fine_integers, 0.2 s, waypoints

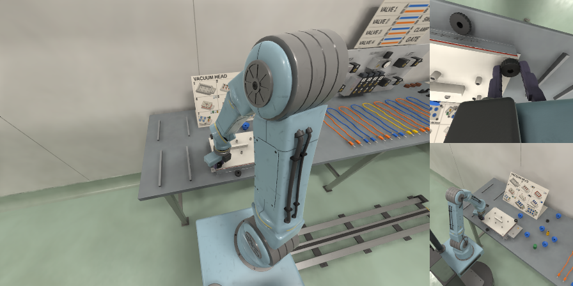R 369 63 77, 0 0 -100, -41 91 0, 29. Base. Camera 16 168 625, 65 -14 -75, -21 -98 0
36860,6297,7726,6651,-30670,-22,2852,0,0,0

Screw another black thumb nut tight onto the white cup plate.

36887,6396,7628,5924,-30817,-24,1882,0,-6,0
